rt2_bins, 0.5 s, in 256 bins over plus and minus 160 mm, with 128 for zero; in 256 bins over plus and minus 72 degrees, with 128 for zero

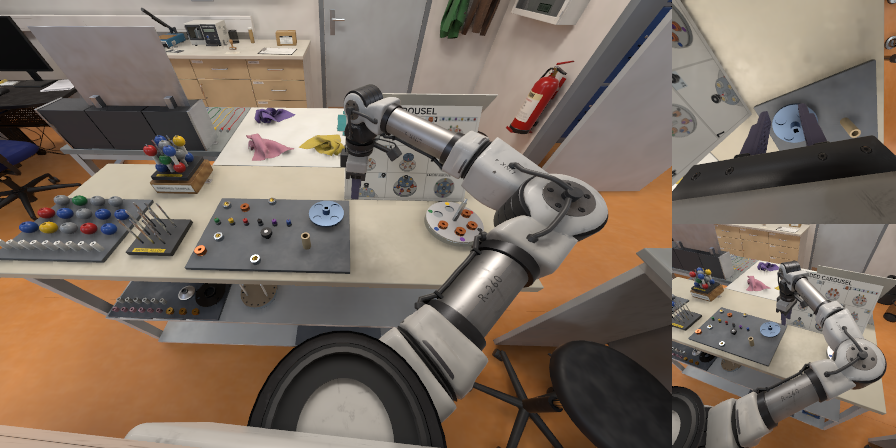R 741 -11 136, 0 0 -100, -99 11 0, 40. Base. Camera 248 6 546, 66 5 -75, 8 -100 0

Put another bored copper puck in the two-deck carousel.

0 132 222 114 128 128 122 163 128 128 128
